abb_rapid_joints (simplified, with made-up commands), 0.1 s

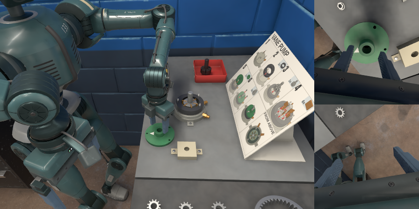R joints -25 128 31 116 -59 76 -139, 385 -287 245, 0 0 -100, 0 -100 0, 110. L joints 90 26 -104 104 86 -76 -35, 413 62 55, 0 -1 -100, 92 -40 1, 54. Torso joints 426. Base. Camera 639 -440 636, -31 69 -66, 93 37 -6
T_ROB_R: MoveAbsJ [-25.3,128.4,31.3,115.8,-58.5,76.0,-139.3], v10, fine, tool0;
T_ROB_R: g_MoveTo 110.0;
T_ROB_L: MoveAbsJ [89.7,25.7,-104.1,104.4,86.0,-75.9,-34.6], v10, fine, tool0;
T_ROB_L: g_MoveTo 53.7;
Set_torso [425.9];
Set_base [0.0,0.0,0.0];

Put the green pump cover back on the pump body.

T_ROB_L: MoveAbsJ [88.7,25.5,-104.6,103.9,85.0,-75.1,-34.6], v60, fine, tool0;
